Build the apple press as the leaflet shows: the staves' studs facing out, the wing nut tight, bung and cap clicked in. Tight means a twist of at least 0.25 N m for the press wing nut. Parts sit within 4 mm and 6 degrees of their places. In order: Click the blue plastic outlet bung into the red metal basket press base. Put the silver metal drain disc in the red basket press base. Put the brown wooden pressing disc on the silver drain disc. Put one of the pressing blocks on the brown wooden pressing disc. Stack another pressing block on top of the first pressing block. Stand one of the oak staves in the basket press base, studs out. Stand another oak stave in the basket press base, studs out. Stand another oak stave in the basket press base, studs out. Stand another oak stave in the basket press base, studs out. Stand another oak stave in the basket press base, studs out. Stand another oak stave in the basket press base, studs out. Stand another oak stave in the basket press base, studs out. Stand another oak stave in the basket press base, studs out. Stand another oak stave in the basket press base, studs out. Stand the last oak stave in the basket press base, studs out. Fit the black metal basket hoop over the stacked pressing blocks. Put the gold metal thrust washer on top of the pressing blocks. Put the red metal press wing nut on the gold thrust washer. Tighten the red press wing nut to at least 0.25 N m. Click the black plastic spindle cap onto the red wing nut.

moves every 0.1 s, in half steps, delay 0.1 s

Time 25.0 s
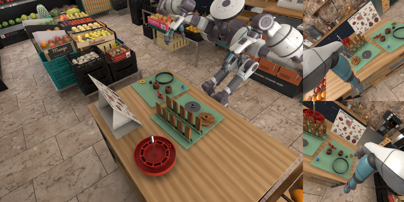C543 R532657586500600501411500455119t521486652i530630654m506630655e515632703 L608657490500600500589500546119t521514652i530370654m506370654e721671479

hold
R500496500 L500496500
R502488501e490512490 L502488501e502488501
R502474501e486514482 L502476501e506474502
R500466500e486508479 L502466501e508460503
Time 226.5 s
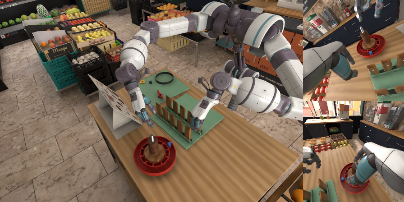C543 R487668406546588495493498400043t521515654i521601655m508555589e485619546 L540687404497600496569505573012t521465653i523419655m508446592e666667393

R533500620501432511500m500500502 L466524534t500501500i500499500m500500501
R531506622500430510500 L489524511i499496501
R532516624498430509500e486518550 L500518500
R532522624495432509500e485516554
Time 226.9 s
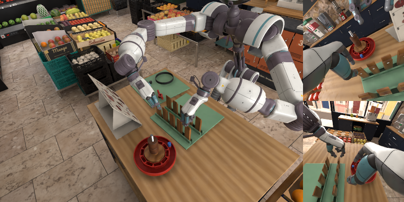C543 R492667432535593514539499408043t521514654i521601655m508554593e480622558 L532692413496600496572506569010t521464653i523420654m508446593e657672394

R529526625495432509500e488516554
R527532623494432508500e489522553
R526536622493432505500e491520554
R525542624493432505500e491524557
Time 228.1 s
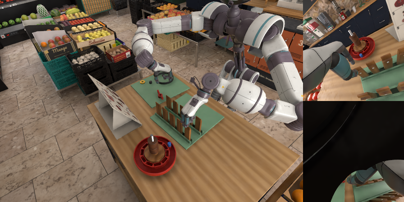C543 R504690508498599511597499526043t521514654i521601655m508554593e475634601 L532693413496600496572506569012t521464653i523419655m508446593e657672394

R510556623492436494500e514512582
R507554620493438492500e516490584
R506556619495452493500e522492589
R506556619498466496500e530506598
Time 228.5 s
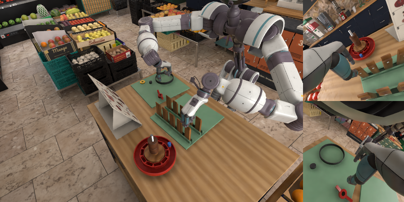C543 R506701533499600503575499566043t521514654i521601655m508554593e478636619 L532693413496600496572506569012t521464653i523419655m508446593e657673394

R501558621501482498500e538516601
R501560618e542512602
R498556606
R497548584
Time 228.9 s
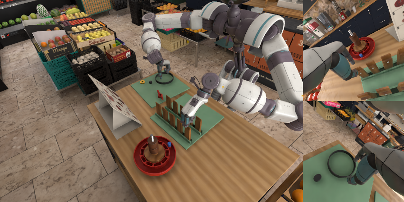C543 R506713557501600501564498577043t521514654i521601655m508554593e485638640 L532693413496600496572506569012t521464653i523419655m508446593e657672394

R499540550
R501534518
R500520500
hold
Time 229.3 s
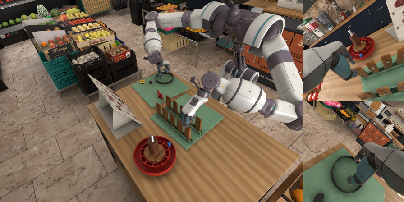C543 R506721569501600502564498577043t521514654i521601655m508554593e490640651 L532693413496600496572506569012t521464653i523419655m508446593e657672394

R498500499
hold
R500500500
hold
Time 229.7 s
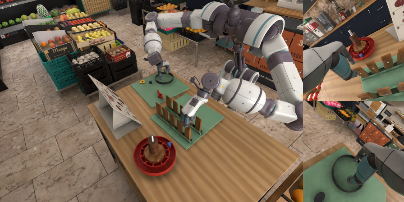C543 R505722569501600502564498577043t521514654i521601655m508554593e490640650 L532693413496600496572506569012t521464653i523419655m508446593e657672394

L500508500
L500522500
L500536500
L500548500
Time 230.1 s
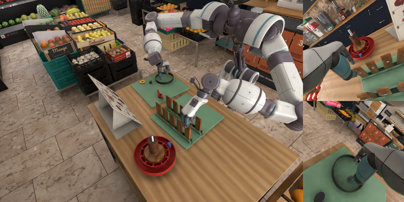C543 R505722569501600502564498577043t521514654i521601655m508554593e490640650 L532695413496600496572506569012t521464653i523419655m508446593e658673395

L500550500
L500540500
L500524500
L500510500
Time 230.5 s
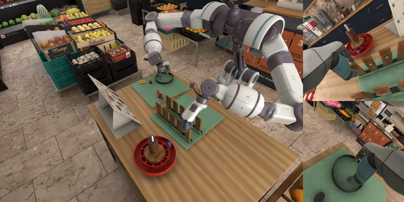C543 R505722569501600502564498577043t521514654i521601655m508554593e490640650 L532704413496600496572506569012t521465653i523419655m508446593e660677396

hold
hold
Lt500499500i500502500
Lt500496500i501505500
hold
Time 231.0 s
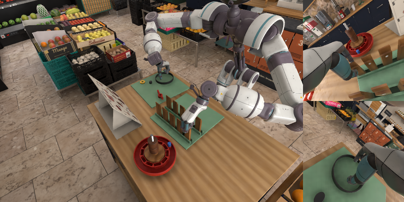C543 R505722569501600502564498577043t521514654i521601655m508554593e490640650 L532705413496600496572506569011t521464653i523420655m508446593e660677396

Li501505500
Lt500497500i500505500
Li500505500
Lt500497500i500505500
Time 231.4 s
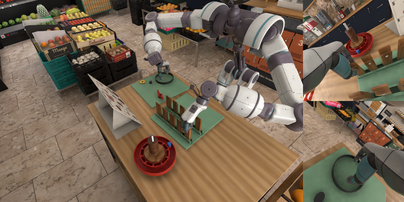C543 R505722569501600502564498577043t521514654i521601655m508554593e490640650 L532705413496600496572506569004t522460653i524426655m508446593e660677396

Lt500501500i500501499
Lt500495499i501506498m500500498
L500502500t501490497i502510496m500501496
L500498500t501485496i502513496
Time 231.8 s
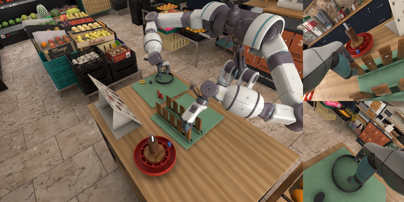C543 R505722569501600502564498577043t521514654i521601655m508554593e490640650 L532705413496600496572506569002t521460653i524429655m508446592e660677396

L500484500m500500496
L497468498i502513496m501500496
L490448484500502500500t502487496m501500496
L478436467499504502500m500500496e483470486
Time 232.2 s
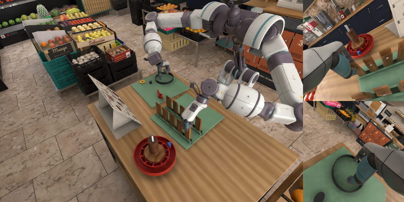C543 R505722569501600502564498577043t521514654i521601655m508554593e490640650 L531701412496600496572506569000t521458653i524429655m509446587e659676396

L455430447495508506500m500500496
L433436440495512509500
L414450445494514511500m500500496
L403468454493512512500
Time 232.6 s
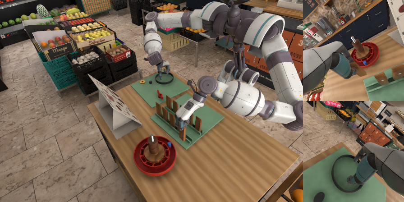C543 R506722569501600502564498577043t521514654i521601655m508554593e490640650 L521687402492599494576511564000t521458653i524429655m509446583e654671394

L406498474494510511500e440508509
L421522491495508509500m500499498
L453532501
L483530502498502503500
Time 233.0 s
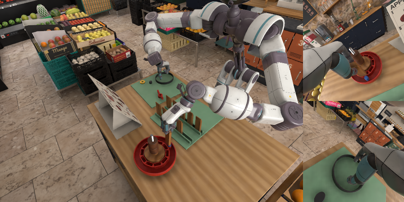C543 R505722569501600502564498577043t521514654i521601655m508554593e490640650 L503688397486599491579517559000t521458653i524429655m509445579e641672395

L499518502
hold
hold
hold
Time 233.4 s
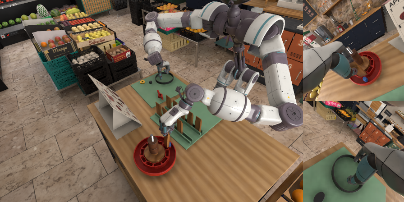C543 R506722569501600502564498577043t521514654i521601655m508554593e490640650 L502691397485598490579518558001t521458653i524429655m509445579e640675396

hold
hold
L497500498
L494500495
L492502494500498503500
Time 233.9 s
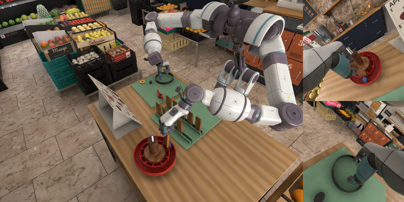C543 R505722569501600502564498577043t521514654i521601655m508554593e490640650 L501691396485598490579518558001t521458653i524429655m509445579e640675396

L494504495
L498508499
L500508500
L500510500
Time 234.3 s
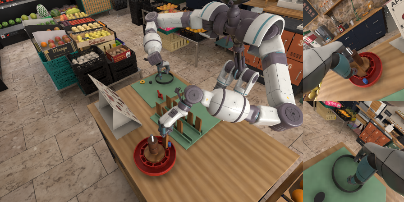C543 R505722569501600502564498577043t521514654i521601655m508554593e490640650 L500692396484598490579519559001t521458653i524429655m509445579e640675396

L500510500
L500512500
L500510500
L497508498
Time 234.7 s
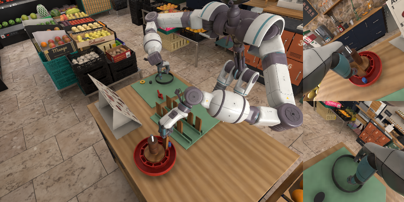C543 R505722569501600502564498577043t521514654i521601655m508554593e490640650 L500694396484598490579519559001t521458653i524429655m509445579e640676397

L494506498
L492506497499500502500t503487496m500499500
L492506497
L495508496
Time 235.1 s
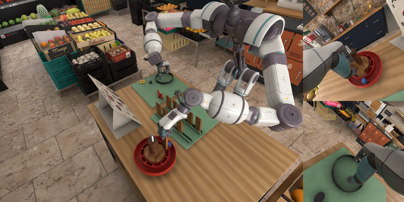C543 R505722569501600502564498577043t521514654i521601655m508554593e490640650 L499695395483598490579520559001t521458653i524429655m509444579e640677397

L497510498
L498512499499500502500
L497512500
L498510499
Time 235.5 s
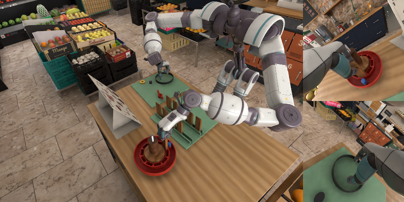C543 R505722569501600502564498577043t521514654i521601655m508554593e490640650 L499698395483598490579520559001t522457652i524429655m509444579e640678398

L497508498
L497506498
hold
L500502500
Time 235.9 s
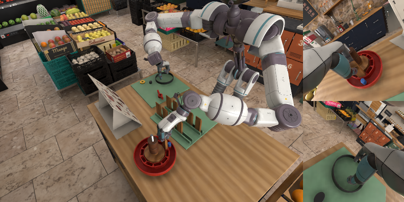C543 R505722569501600502564498577043t521514654i521601655m508554593e490640650 L498699394483598489579520558001t522457652i524429655m509444579e640679398

hold
Lt502491498i501511497
Lt501497499i501504499
L498500499t500501500i501500500
L498498499i500499500
L500494500t500501500
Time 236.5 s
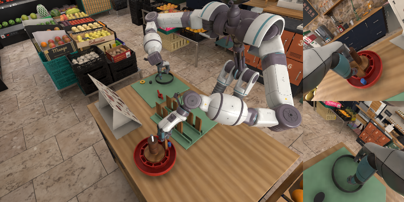C543 R505722569501600502564498577043t521514654i521601655m508554593e490640650 L498699394482598489579520558002t521458652i525428655m509444579e640679398

L500478500i499499500
L502460501t500503500i499497499e495480491
L505442509t500507500i499492499m500501503e491472488
L517436521501498498500t500507500i499492499m500501504
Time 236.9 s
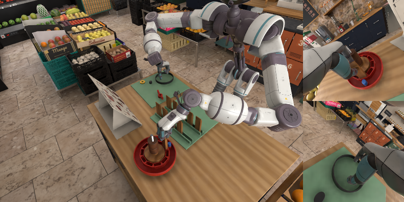C543 R505722569501600502564498577043t521514654i521601655m508554593e490640650 L498695394482598489578521559005t521460653i524426655m509444579e639677397

L540444549503494492500t500504501i499495500m500501509
L565462576507490488500t500500501m500501505
L580486596508486486500m500500503e507496498
L580506599510486485500m500500503e504502501
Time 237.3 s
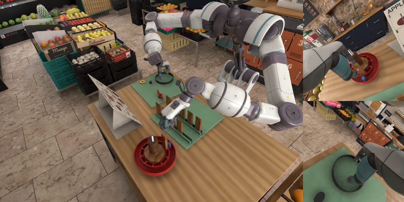C543 R505722569501600502564498577043t521514654i521601655m508554593e490640650 L506684404486599491577516562014t521466653i523419655m509446586e639673396

L569526593508488486500e501512506
L552540579507492488500
L528544548m500500503
L509538517
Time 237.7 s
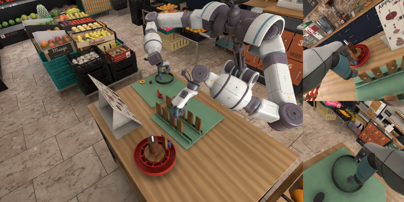C543 R506722569501600502564498577043t521514654i521601655m508554593e490640650 L520688423494600495572508569012t521465654i523419655m509446589e641676396

L502522501m500500503
hold
L500502500
hold
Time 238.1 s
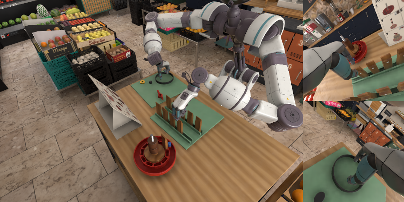C543 R505722569501600502564498577043t521514654i521601655m508554593e490640650 L522693425496600496572506569012t521465654i523419655m509446592e641678397

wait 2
L500514500
L500530500
L500546500500498500500
L500550500
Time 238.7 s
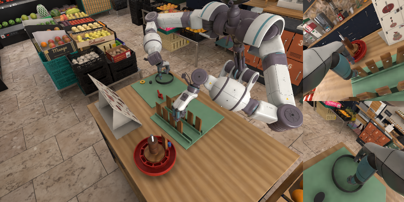C543 R505722569501600502564498577043t521514654i521601655m508554593e490640650 L522696425496600496572505569012t521465654i523419655m509446592e642679398

L500546500
L500532500
L500516500e508500499
hold
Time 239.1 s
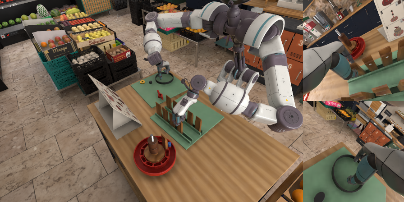C543 R505722569501600502564498577043t521514654i521601655m508554593e490640650 L522704425496600496572505570012t521465654i523419655m509446592e644683399

L500500500
hold
hold
hold
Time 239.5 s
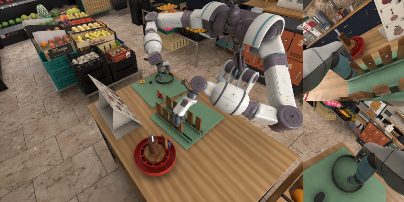C543 R505722569501600502564498577043t521514654i521601655m508554593e490640650 L522705425496600496572506570012t521465654i523419655m509446592e645682399

Lt500495500i500503500
Lt500494500i500505500
Lt500494500
Lt500494500i501505500
Lt500495500i501505500
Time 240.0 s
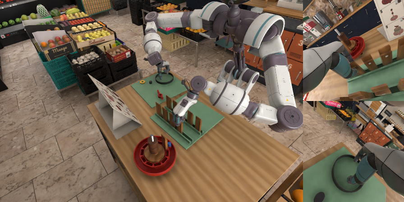C543 R505722569501600502564498577043t521514654i521601655m508554593e490640650 L522705425496600496572506570005t521460654i523423655m509446592e645682399

Lt500495500i501505500
Lt500497499i500503499
L500500500t501492497i501507497m500500498
Lt502486495i502513495m500501496
Lt501485495i502514495
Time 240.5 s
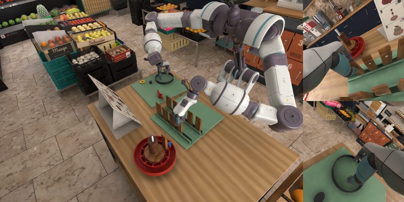C543 R505722569501600502564498577043t521514654i521601655m508554593e490640650 L522705425496600496572506570000t521456654i524426655m509446592e645682399

L500490500m500500496
L500476500m500500496
L499456494499498502500m500500496
L498442483499492502500t502486496m500500496
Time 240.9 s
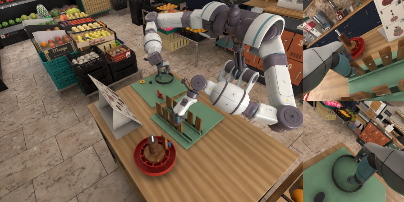C543 R505722569501600502564498577043t521514654i521601655m508554593e490640650 L522703425496600496572506570000t521455653i524426654m509446587e644682399

L478436470498482503500
L444444461493468505500m500500496e418486507
L411458458492458507500e386490519
L393470459489452507500e370490530
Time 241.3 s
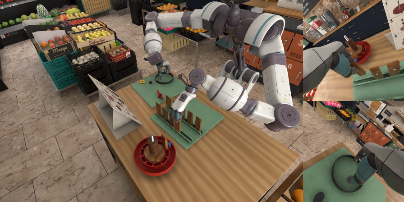C543 R506722569501600502564498577043t521514654i521601655m508554593e490640650 L517691420493600494562509578000t521455653i524426654m509446583e636679399

L395484458489454507500m500499498e380490536
L411500455489462504500e406492533
L440514460492476504500
L472524478493488502500
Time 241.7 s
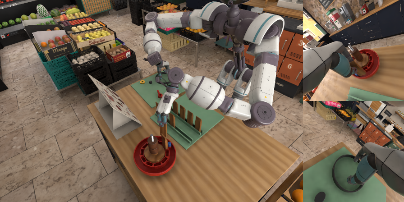C543 R505722569501600502564498577043t521514654i521601655m508554593e490640650 L496687410493599486535515592000t521455653i524426654m509445580e612677405

L492520491
L500510497
L500504500
hold
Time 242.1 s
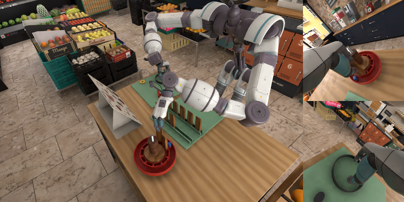C543 R505722569501600502564498577043t521514654i521601655m508554593e490640650 L493691407493598483530518594000t521455653i524426654m509445579e609678406

hold
hold
hold
L498500496502500501500
L496500492
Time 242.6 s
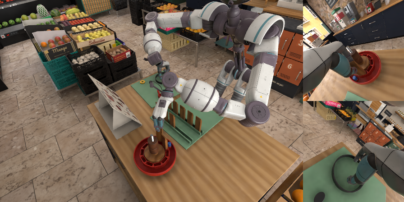C543 R505722569501600502564498577043t521514654i521601655m508554593e490640650 L493691407493598483530519594000t521455653i524426654m509445579e609678407

L496502489
L497504490500500503500
L499506494
L501508498
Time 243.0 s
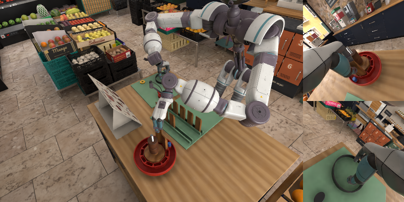C543 R505722569501600502564498577043t521514654i521601655m508554593e490640650 L492692405492598484530518594000t521455653i524426654m509445579e610678406

L500510500
L500512500
L500510500
L500510500
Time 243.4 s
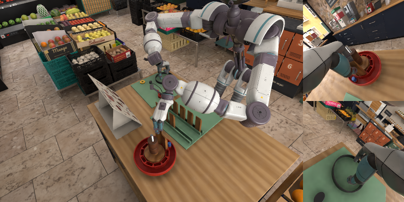C543 R505722569501600502564498577043t521514654i521601655m508554593e490640650 L492694405491598484530518594000t521455653i524426654m509445579e610679407

L500508497
L497508495
L496506492498500499500
L496508492497500500500
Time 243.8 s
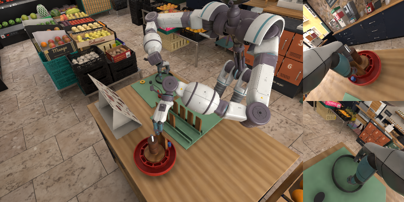C543 R505722569501600502564498577043t521514654i521601655m508554593e490640650 L492695404491598484530518594000t521455653i524426654m509445579e611680407

L498508493
L498510496
L498510496
L498512496
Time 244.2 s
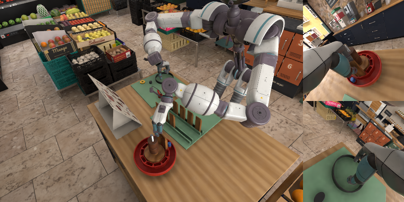C543 R505722569501600502564498577043t521514654i521601655m508554593e490640650 L491697403491598483530519594000t521455653i524426654m509445579e611680407

L498512496497500500500e502498497
L500510497
L500506497
hold
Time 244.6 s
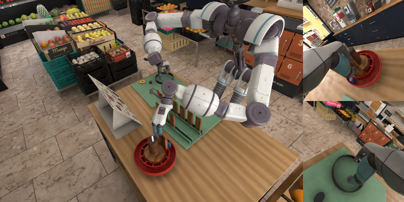C543 R505722569501600502564498577043t521514654i521601655m508554593e490640650 L491699402491598482530520593000t521455653i524426655m509445579e611681407

hold
L498502499t501493498i501507498
L498500499t500501500i500501500
Li500499500
L500496500t500501500
L500482500i500499500
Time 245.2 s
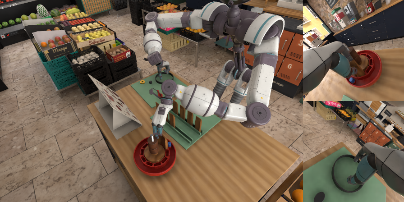C543 R505722569501600502564498577043t521514654i521601655m508554593e490640650 L491699402491598482530520593001t521457653i524424655m509445579e611681407

L500466500t500501500
L502444504t500505500i499495500m500500501
L506432512501502498500t501510500i499493500m500501506e489470491
L520438536502512497500t501508500m500501505e500474487
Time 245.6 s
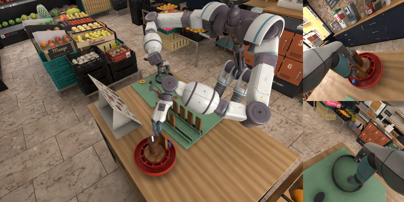C543 R505722569501600502564498577043t521514654i521601655m508554593e490640650 L491691403491598482530520593005t521459653i523422655m509445580e610678406

L536456564505524494500t501504500i500498500m500503506e516486487
L547478588507536491500i500502500m499500507e526500487
L553488598508542486500e529502489
L557510599507544485500m500498505e533510490
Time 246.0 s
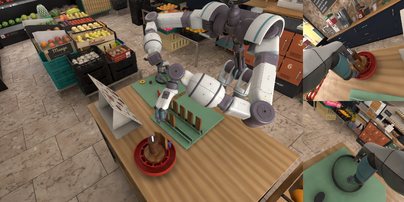C543 R505722569501600502564498577043t521514654i521601655m508554593e490640650 L498683417492599486548516586012t522465653i523418655m509447588e613675404

L558522594507542485500e536512493
L552536579506534487500m500499502e534518496
L540538559505522491500e527518501
L524538534504512495500e519518502
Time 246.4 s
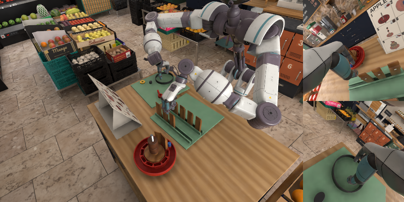C543 R505722569501600502564498577043t521514654i521601655m508554593e490640650 L510687435498599490570508571012t522465653i523419655m509446592e620677402

L509530512
L500518500
hold
hold
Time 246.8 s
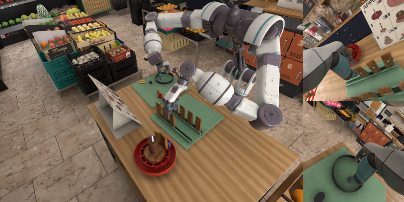C543 R505722569501600502564498577043t521514654i521601655m508554593e490640650 L511693438499600491572507569012t522465653i523419655m508445592e623680402

hold
L502514501
L502530501
L500546500
L498550499
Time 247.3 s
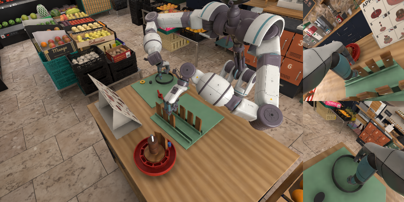C543 R505722569501600502564498577043t521514654i521601655m508554593e490640650 L512696438499600492572506569012t522465653i523419655m508445592e624682403

L500546500
L502532501500500500500
L500516500
L500506500
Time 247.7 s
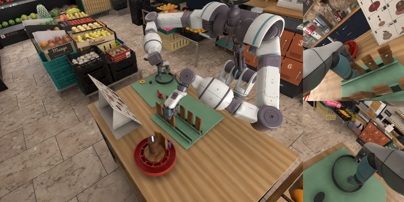C543 R505722569501600502564498577043t521514654i521601655m508554593e490640650 L512704438499600492572506569012t522465653i523419655m508445592e626686404

hold
hold
Lt500497500i501504500
Lt500495500i501506500
Li501506500
